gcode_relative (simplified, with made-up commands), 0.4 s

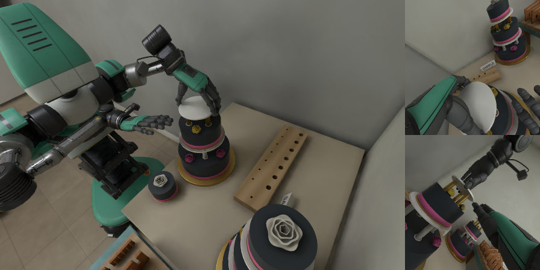R 556 61 204, 77 -2 -64, 62 26 74, 29, tips 56 104 74, 27 143 96, 4 153 102, -18 145 97, -40 120 88. L 628 185 286, -1 0 -100, -98 -20 1, 96, tips 15 20 119, 21 -110 122, 4 -110 124, -12 -107 122, -28 -104 102. Base. Camera 980 -179 678, -48 51 -71, 79 60 -11

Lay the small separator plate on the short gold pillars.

T1 G91 G1 X-0.2 Y1.0 Z0.4 A0.0 B0.0 C0.0 S28.6
T2 G91 G1 X0.1 Y0.0 Z-2.9
